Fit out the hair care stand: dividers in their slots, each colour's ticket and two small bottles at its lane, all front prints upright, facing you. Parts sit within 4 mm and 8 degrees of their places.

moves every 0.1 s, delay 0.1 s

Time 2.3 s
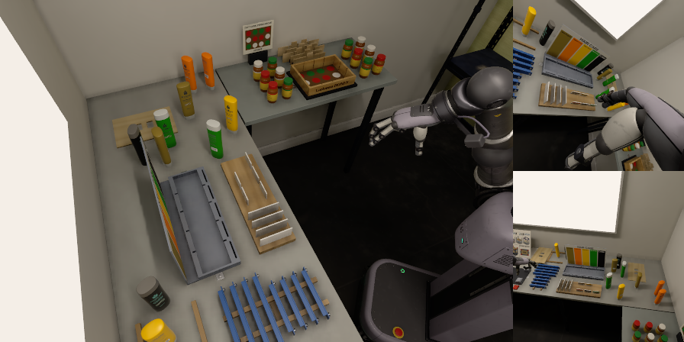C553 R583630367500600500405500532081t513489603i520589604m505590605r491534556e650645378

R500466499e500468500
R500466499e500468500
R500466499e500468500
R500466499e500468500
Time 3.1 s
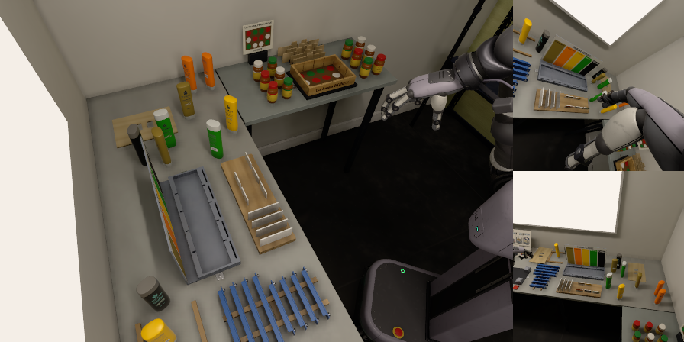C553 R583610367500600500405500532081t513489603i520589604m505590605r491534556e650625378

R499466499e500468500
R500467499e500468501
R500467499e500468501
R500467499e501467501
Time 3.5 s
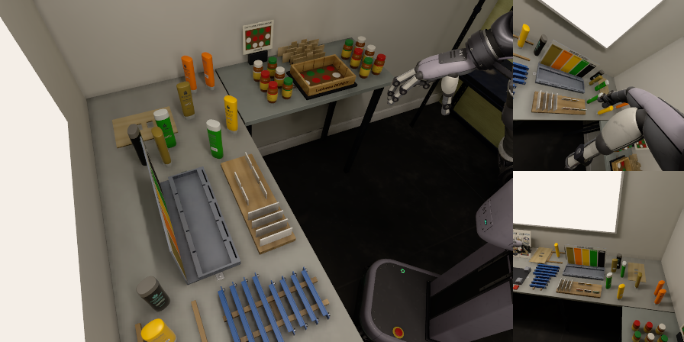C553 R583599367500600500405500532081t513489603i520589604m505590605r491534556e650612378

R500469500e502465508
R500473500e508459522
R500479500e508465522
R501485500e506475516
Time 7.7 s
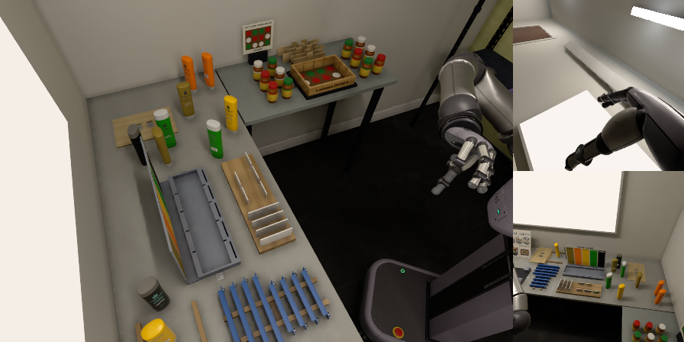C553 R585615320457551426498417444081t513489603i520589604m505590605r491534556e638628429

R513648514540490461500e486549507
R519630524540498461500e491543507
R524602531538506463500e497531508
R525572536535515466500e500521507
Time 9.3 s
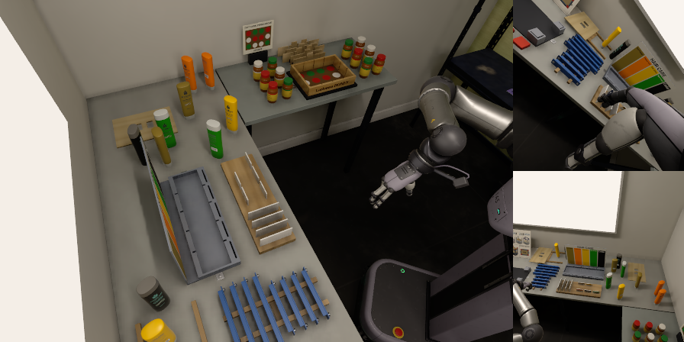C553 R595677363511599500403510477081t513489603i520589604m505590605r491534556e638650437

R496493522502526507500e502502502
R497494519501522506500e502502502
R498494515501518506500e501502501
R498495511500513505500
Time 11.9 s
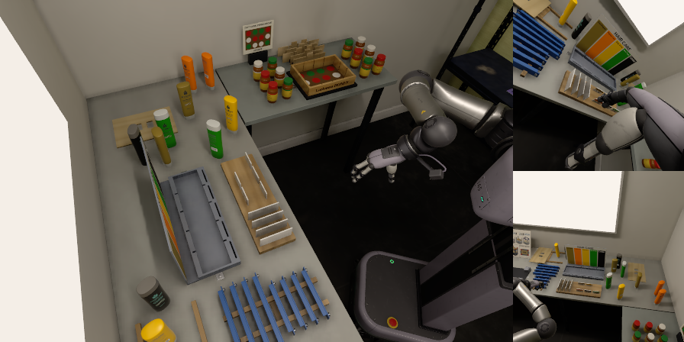C553 R583674375500600500400500504081t513489603i520589604m505590605r491534556e622651447

B548457560
B551454563
B552452565
B553452566
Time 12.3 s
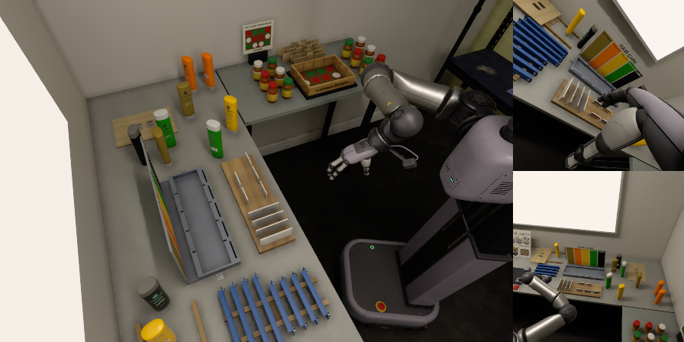C553 R567674379500600500401500487081t513489603i520589604m505590605r491534556e593651455

B554452567
B553452566
B551454563
B548456560
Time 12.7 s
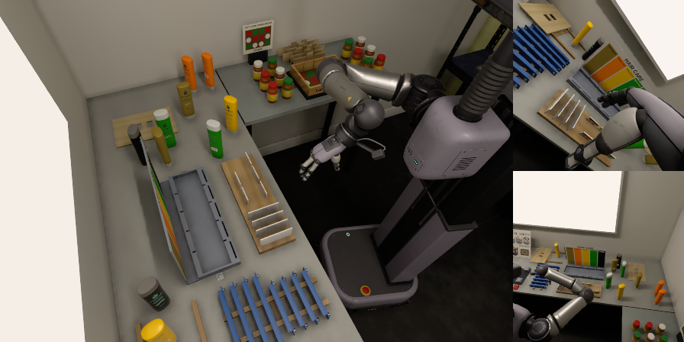C553 R548674380500600500405500468081t513489603i520589604m505590605r491534556e558651459

B545459555
B540463550
B535468544
B529473537
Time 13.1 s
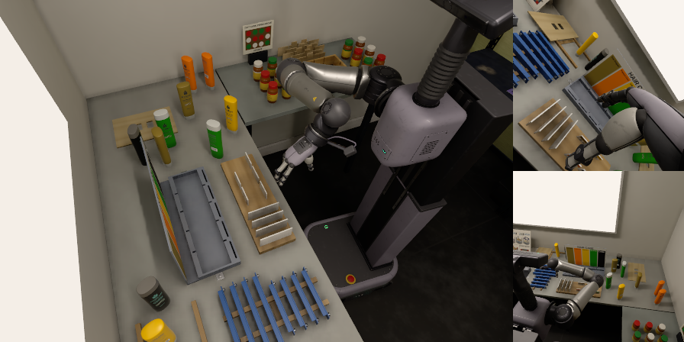C553 R531674377501600500412501453081t513489603i520589604m505590605r491534556e529651457

B523478529
B516484520
B509491512
hold
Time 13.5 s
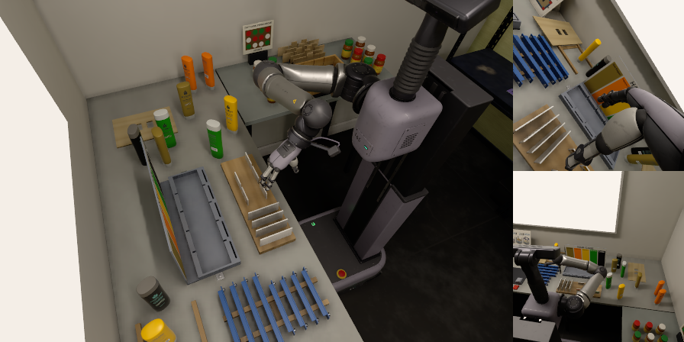C553 R522674374501600500416501445081t513489603i520589604m505590605r491534556e513651454

hold
hold
hold
hold
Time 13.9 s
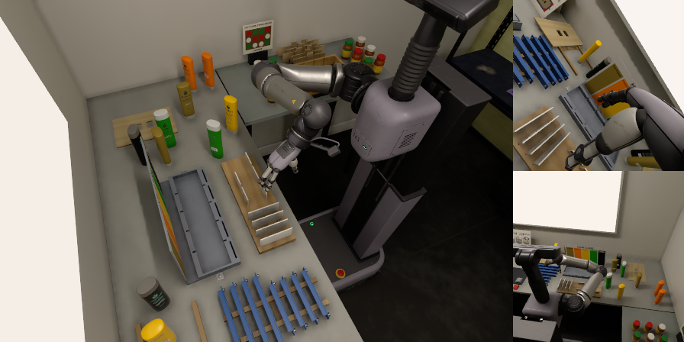C553 R523674374500600500417500445081t513489603i520589604m505590605r491534556e512651454

R501505497501494501500t500506501i500491501m500493500
R502511495503489502500t500512501i500485501m500488500
R503517492504482503500t500512501i500487500m500488500
R502521491505479504500t500512500i500489500m500488500
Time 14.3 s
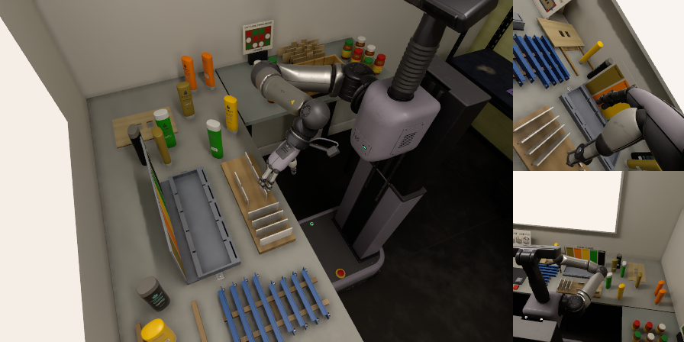C553 R522675374500600501419500441074t513495604i520580606m505583605r491534556e512651454

R502523491505476505500t500512500i500488500m500488500e499513503
R502524490504475506500t500513500i500488500m500488500
R502524490504475506500t500512500i500488500m500488500
R502524490504475506500t500511500i500488500m500488500
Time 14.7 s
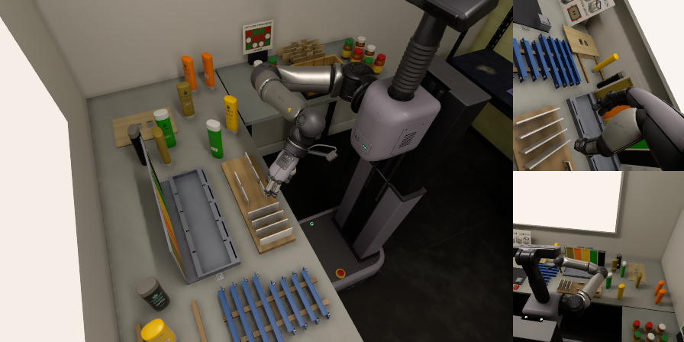C553 R522682371494600506435500424044t513510605i520565605m505568605r491534556e512654455

R502524491504475506500t500510500i500495500m500488500
R502524491503475506500t500509500i500494500m500495500e501513503
R502525491502475507500t500504500i500497500m500495500e501514504
R503525491502475507500t500500499i500499500m500499500e501513503
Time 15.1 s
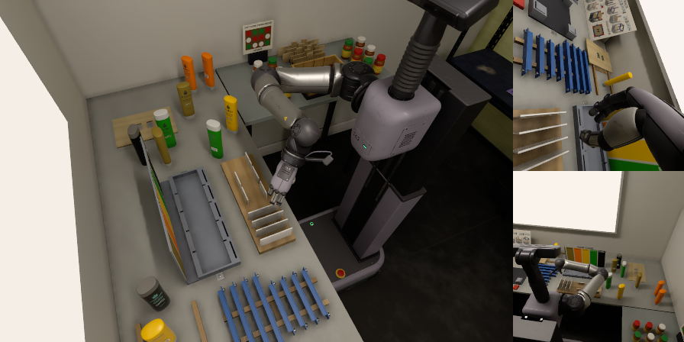C553 R522689368486599507457500410020t513522605i520555605m505555606r491534556e512657456

R503524491502475507500t501508497i499495498m500494498r500500499e501513503
R503524491501475507500t500502500i500499500m500499500
R502524492501476507500t500507499i500496499m500496499
R502524492500476507500t501514495i499493498m500493497r500500498
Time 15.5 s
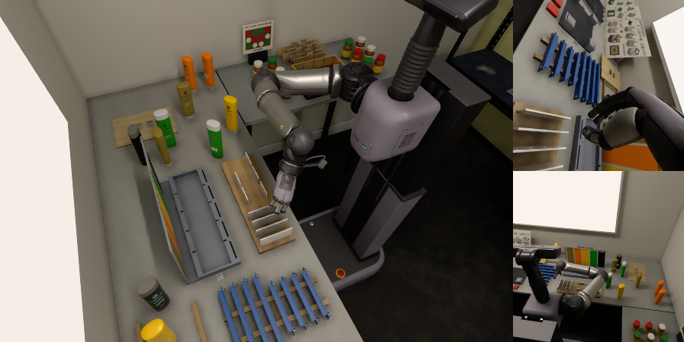C553 R523697366477597504483500402010t513528603i519551605m505551605r491534555e512662458

R502524492500475507500t500498501i500502501m500502501r500500501
R502525492499475507500m500504501r500500501
R502525491499475507500t499491503i501505501e502512502
R501527492498476507500
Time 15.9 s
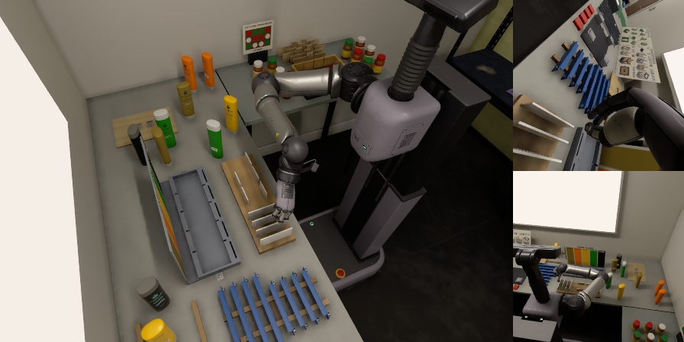C553 R523704363470595497509500400008t513530603i519551605m505551605r491534555e512664459

R502533492498477506500
R501539494498480506500
R502541496499486504500
R501536497
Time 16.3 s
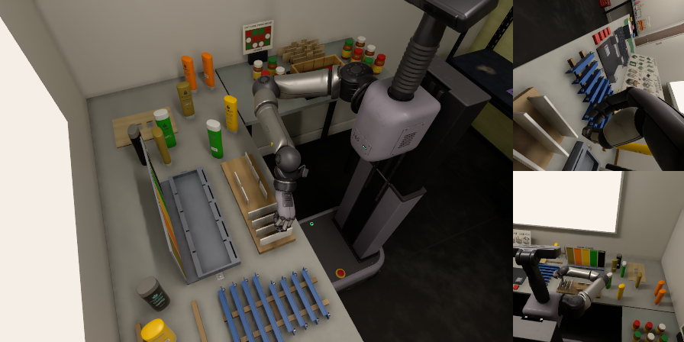C553 R523714360465593488533500406013t513526604i520552605m505553605r491534555e513668460

R502524498
R501513499
hold
hold
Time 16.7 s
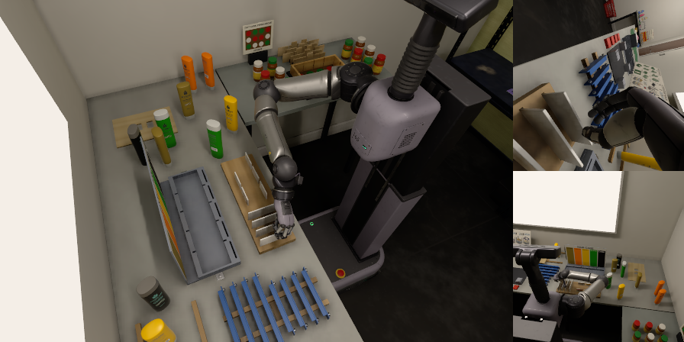C553 R523723360464592485539500408013t513526604i520552605m505553605r491534555e514672459

hold
hold
R501505499e502508500
R502512499e503511499
R502517498
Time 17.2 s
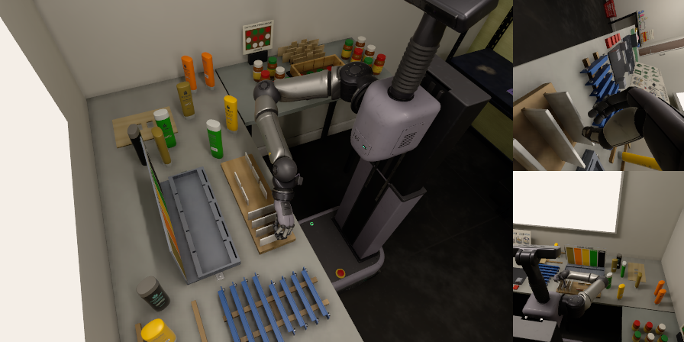C553 R523724360464592485539500408013t513526604i520552605m505553605r491534555e514672459

R502520498500499500500
R501519499
R501518500
R501512500
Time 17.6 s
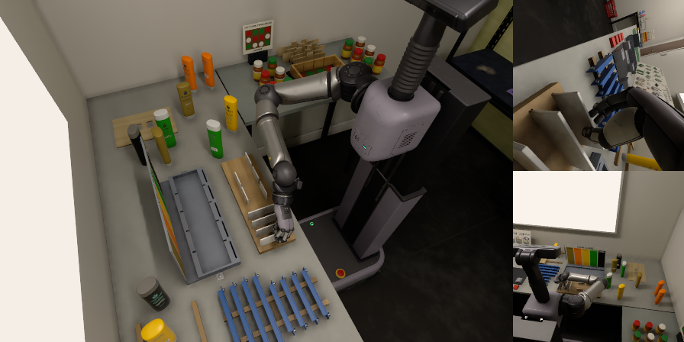C553 R523730359464592485540500408013t513526604i520552605m505553605r491534555e515676459

hold
hold
hold
hold
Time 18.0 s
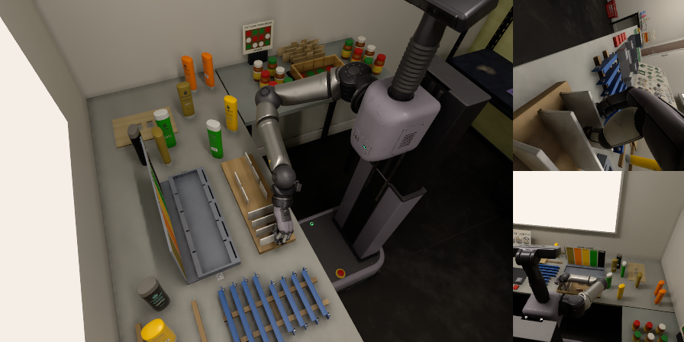C553 R523732359464592484540500408013t513526604i520552605m505553605r491534555e515677458

Rt500504500i500497500m500496500
Rt500505500i500496500
Rt500505500m500495500
Rt500505500i500496500m500495500
Rt500504500i500496500m500495500
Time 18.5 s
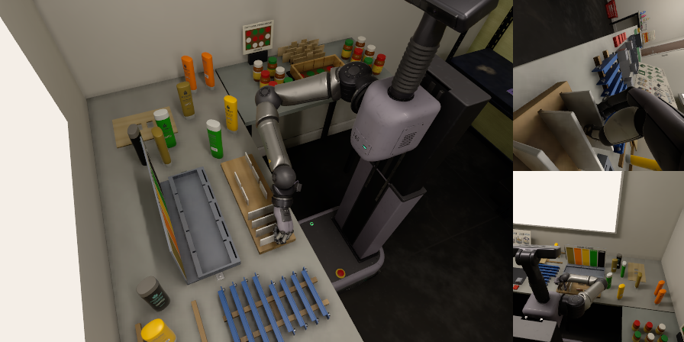C553 R523732359464592484540500408006t513531604i520549605m505549605r491534555e515677458

Rt500502500i500496500m500495500
Rt500499500i500495500m500500499
Rt501509497i499498499m500497498
Rt503523490i498492496m499491495r500500498
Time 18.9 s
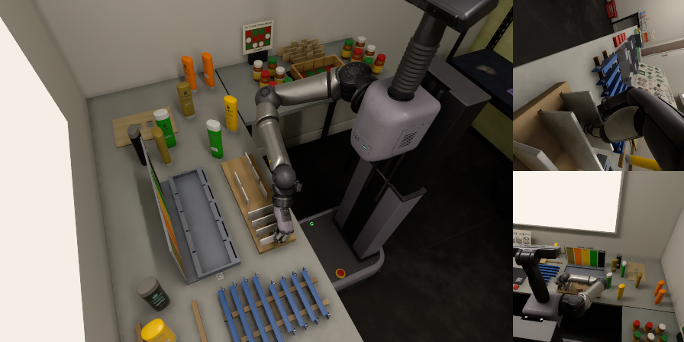C553 R523732359464592484540500408002t513531605i520545606m505545606r491534555e515677458

Rt505535481i496487493m498485492
R501498499t505535478i496483491m498482489r500500497
R501490499t505534479
R501478499r500500498
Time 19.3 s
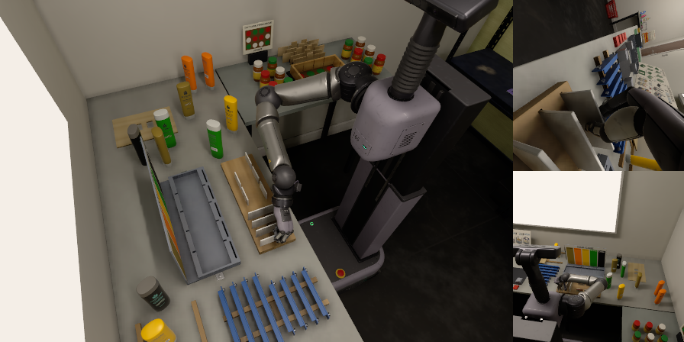C553 R523732360465592484540500408000t512535604i517545605m506545605r491534553e515677458

R500462499t505533480r500500498
R497450499r500500498e494476502
R485447498499500501500e494473504
R470452497r500501498e495475505
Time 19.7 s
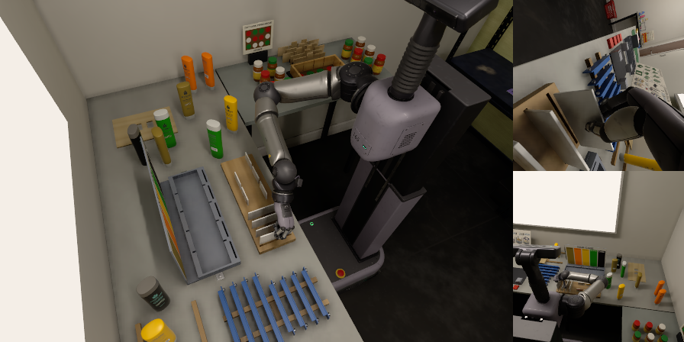C553 R523723359464592484540500408000t513535604i519545605m506545605r491534551e514672459

R452466495498500501500e497483503
R440481493497499501500
R432492492496499501500r500501498
R429496492496499502500
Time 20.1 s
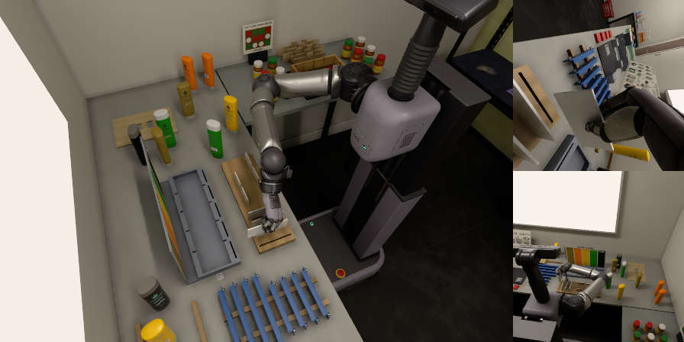C553 R511712358464592483540499408000t513535604i519545605m506545605r491535549e513666460

R428498492496499502500e500505485
R429499493496499502500e501509481
R432504493496499502500e502513475
R438509494e503514470
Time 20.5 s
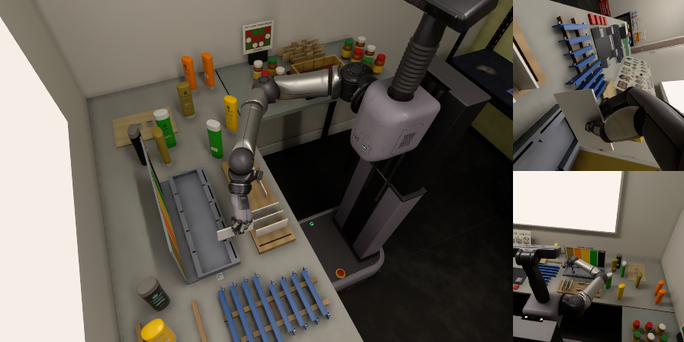C553 R489711355463590479541495409000t513535604i519545605m506545605r491535547e513667456

R452520495497500502500
R468528497
R483533498
R493531499
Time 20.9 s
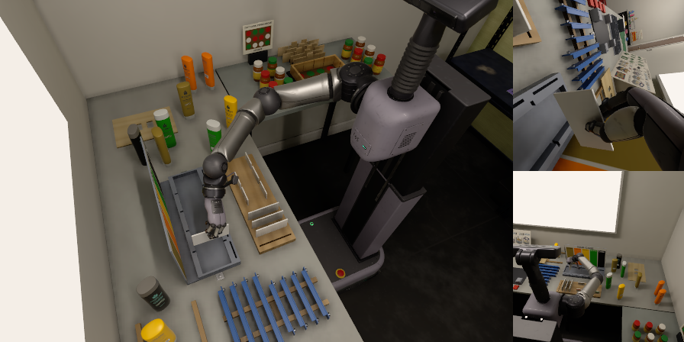C553 R472715353462589476542493409000t513535604i519545605m506545605r491535547e514671448

R498521500
R500512500500500500500
hold
hold
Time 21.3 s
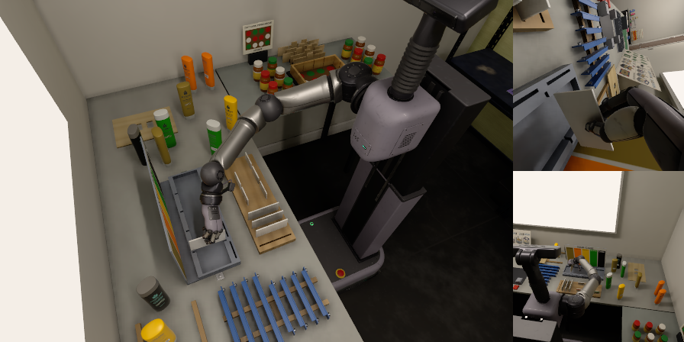C553 R470723353462589475542493409000t513535604i519545605m506545605r491535547e515675445

hold
hold
R502501500500499502500
R503503500500499503500
R503505500
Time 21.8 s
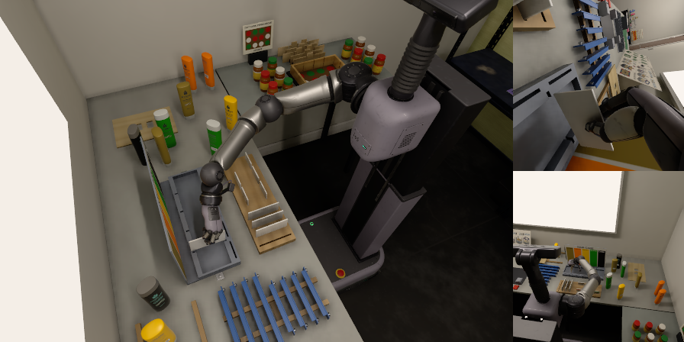C553 R470724353462589475542493410000t513535604i519545605m506545605r491535547e515675445

R503505500500499502500
R503506500
R503506500
hold
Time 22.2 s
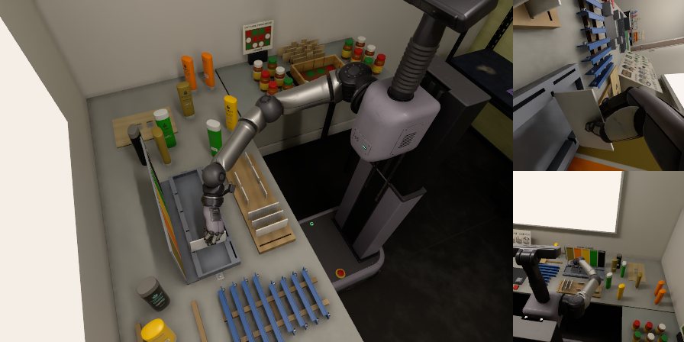C553 R471726353460588475543494410000t513535604i519545605m506545605r491535547e516676446

Rt504532481i497484492m498482488r500501499
hold
hold
R501500500t504533480i496486493
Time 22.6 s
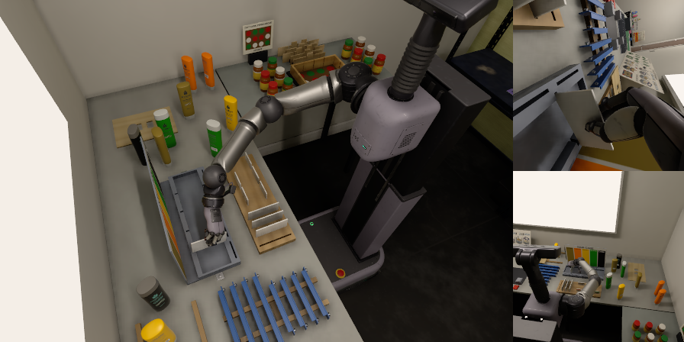C553 R471727353460588475543494410000t513535604i521545605m505545605r491536546e516677446

R501502500500501498500
R501504501500502497500i497485492
R501505500500502496500i500482490
R501506499501501496500
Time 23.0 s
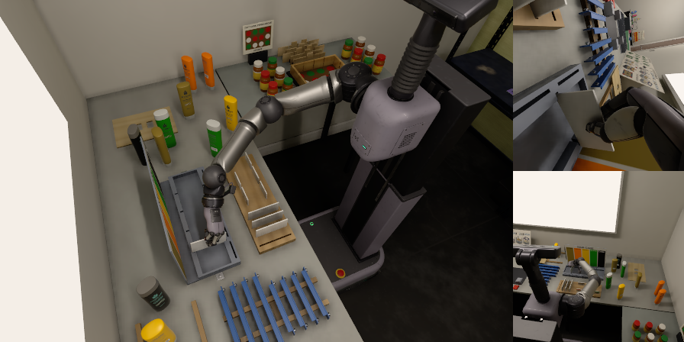C553 R471728353461589475543493410000t511535604i515545605m505545605r491536546e516677445

R500507499t505532481i498483492
R501507499501500497500i497485493
R500507499
R500507499501500498500
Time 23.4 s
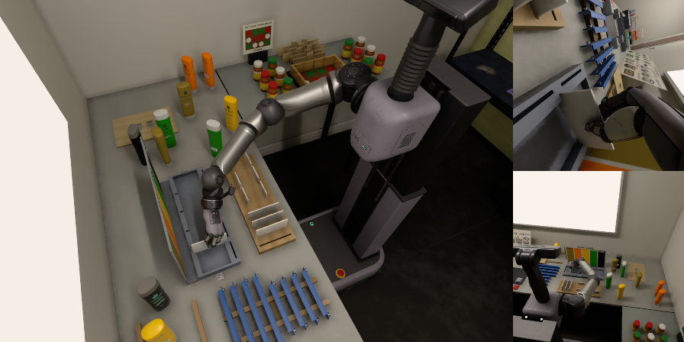C553 R471730353464590476542492409000t512535604i520545605m505545605r491536546e516678443

hold
hold
Rt504532481i498484492
hold
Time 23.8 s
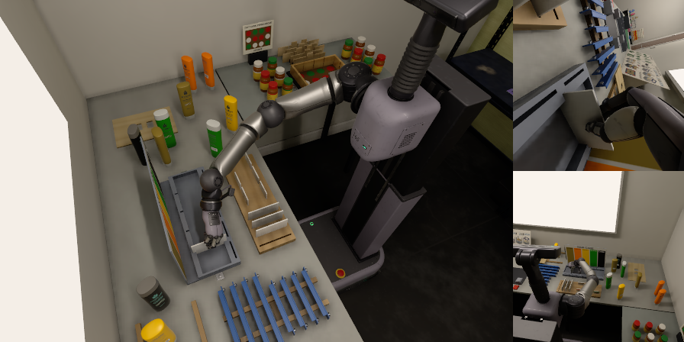C553 R471732353466591476541492409000t512535604i518545605m505545605r491536546e517678442

hold
R501499499
hold
hold
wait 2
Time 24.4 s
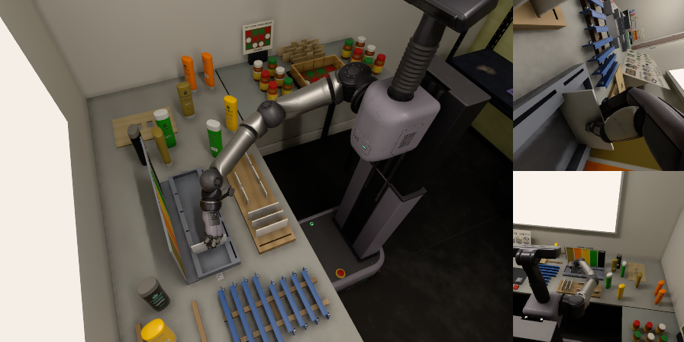C553 R471731353466591477542492409000t512535604i519545605m505545605r491536546e517678441

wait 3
Rt503525487i498488494m499485491
Rt501509497i500496499m500495498
Rt500499500i500501500m500501500
Rt500498500i500502500m500502500
Rt500498500i500503500m500503500
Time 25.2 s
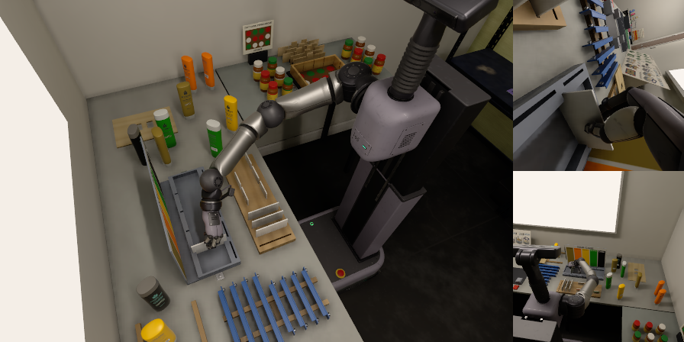C553 R471731353466591477542492409001t512532605i519546605m505546605r491536546e517678441

Rt500497500i500504500m500504500
Rt500494500i500506500m500505500r500499504
Ri500504500r500497505
Rr500498506
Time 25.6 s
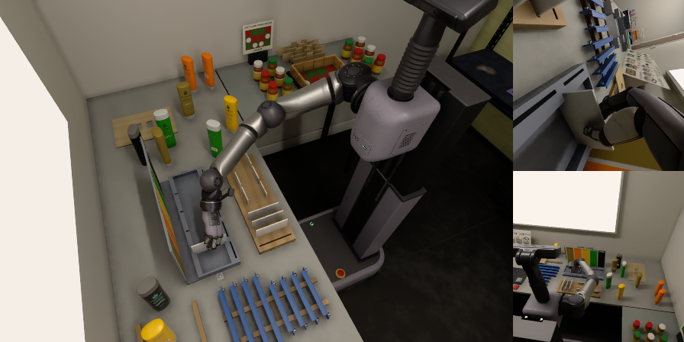C553 R471732353466591477541492409012t512527604i519552605m505552605r491535549e517678441

Rt501499500i501501500r500499505
R501497500r500500504
R501487500
R503474501
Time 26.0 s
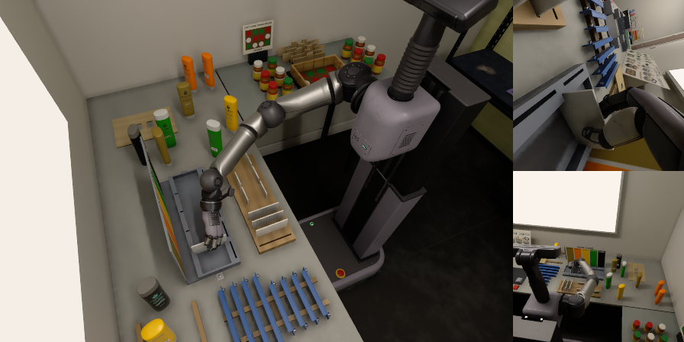C553 R471731353466591477541492409014t513526604i520553605m505552605r491534555e517678442

R516462504
R533458509502501501500e490477537
R554468515
R571483520503501500500
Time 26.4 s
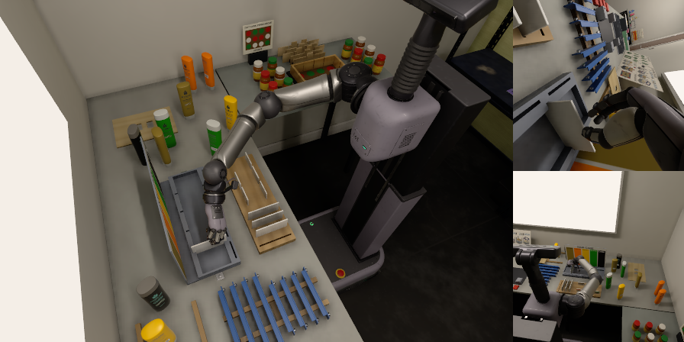C553 R475721354465591478541493409014t513526604i520553605m505552605r491534555e515673447

R581495522503501500500e498483544
R586501522504501499500e501489538
R585504522504501499500e502494528
R580505521e503499522
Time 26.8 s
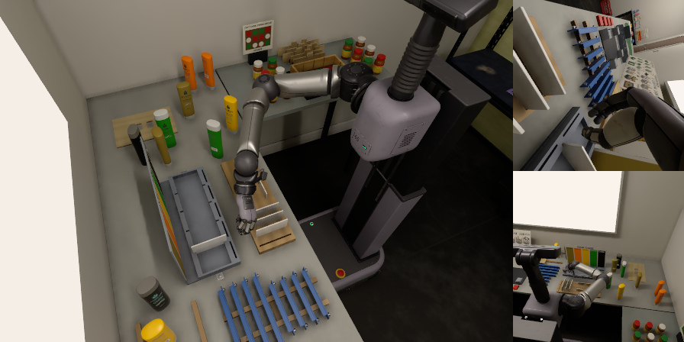C553 R498719361464591481540497408014t513526604i520553605m505552605r491534555e513668461

R565509517503500500500e503505515
R547512512
R527511506
hold
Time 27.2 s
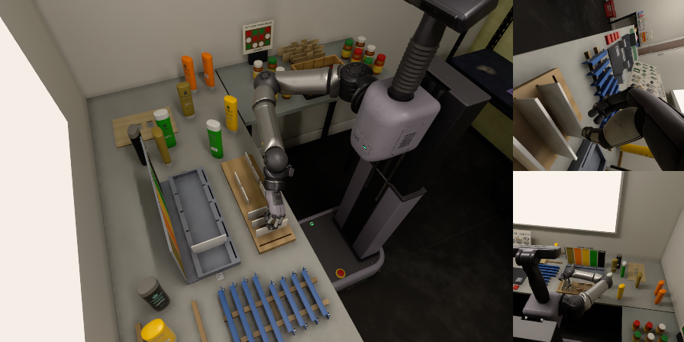C553 R518722367464592484540500408014t513526604i520553605m505552605r491534555e514668467

hold
hold
hold
hold
R502506499
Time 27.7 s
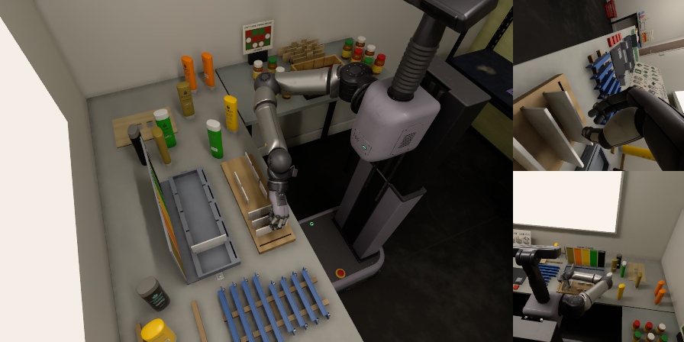C553 R519723367464592484540500408014t513526604i520553605m505552605r491534555e514669467

R503512499500501499500
R503518499
R503520499
R502520499
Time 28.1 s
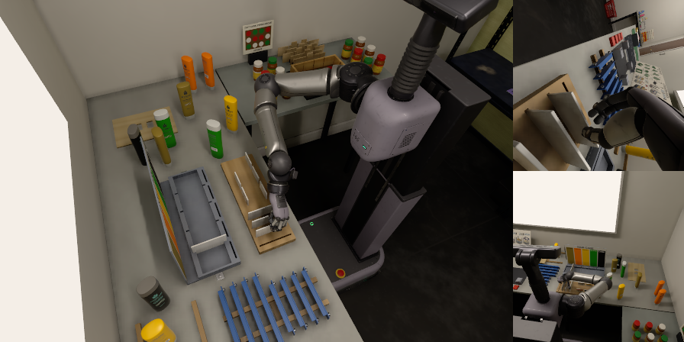C553 R520727367465592485539500408014t513526604i520553605m505552605r491534555e515671467

R502518499
R501512499
hold
hold
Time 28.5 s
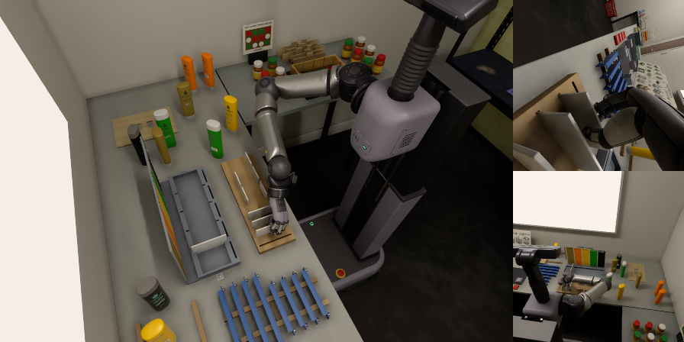C553 R520732367465592485539499408014t513526604i520553605m505552605r491534555e515674466

hold
hold
Rt500504500i500497500m500496500
Rt500505500i500496500m500495500
Rt500505500i500496500m500495500
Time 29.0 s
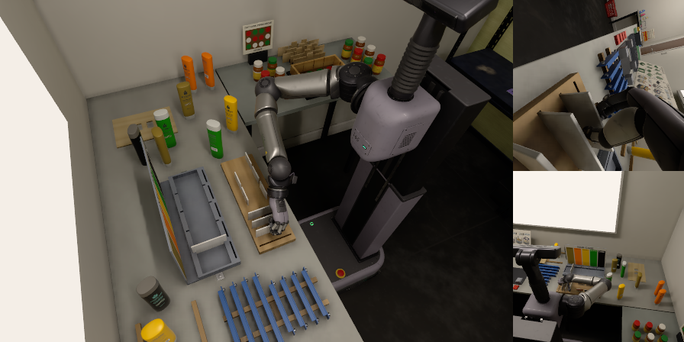C553 R520732367465592485539500408011t513528605i520551605m505550605r491534555e515674466

Rt500505500i500495500m500495500
Rt500505500i500495500m500495500
Rt499500500i500495500m500495500
Rt500501499i500496500m500499499
